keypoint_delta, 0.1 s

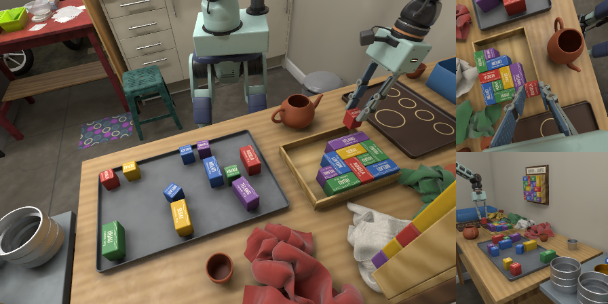R 301 437 504, -25 96 -8, -31 0 95, 34. Camera 1352, -6 75 65, 100 8 0

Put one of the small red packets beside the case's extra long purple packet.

R501506500499499504501499495
